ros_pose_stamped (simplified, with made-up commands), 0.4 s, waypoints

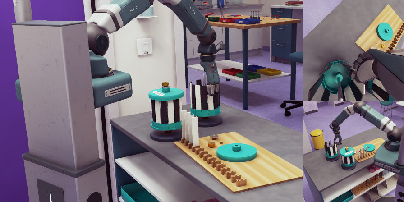R 681 -9 159, 31 52 -80, -41 -69 -60, 0, tips 20 50 119, 22 57 98, 4 61 103. Base. Camera -900 -1119 628, 71 65 -25, 66 -75 -6
pose: {position: {x: 0.6814, y: -0.0087, z: 0.1594}, orientation: {x: -0.914, y: 0.252, z: -0.086, w: 0.306}}
gripper: {position: 0.0000}
thumb: {thumb_x: 0.0200, thumb_y: 0.0504, thumb_z: 0.1187}
index: {index_x: 0.0215, index_y: 0.0575, index_z: 0.0975}
middle: {middle_x: 0.0041, middle_y: 0.0608, middle_z: 0.1025}
base: {forward: 0.0000, left: 0.0000, turn_left: 0.000}

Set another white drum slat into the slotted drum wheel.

pose: {position: {x: 0.6655, y: 0.0092, z: 0.1594}, orientation: {x: -0.826, y: 0.466, z: -0.156, w: 0.275}}
thumb: {thumb_x: 0.0233, thumb_y: 0.0549, thumb_z: 0.1166}
index: {index_x: 0.0215, index_y: 0.0577, index_z: 0.0979}
middle: {middle_x: 0.0042, middle_y: 0.0599, middle_z: 0.1028}
base: {forward: 0.0003, left: 0.0000, turn_left: 0.000}
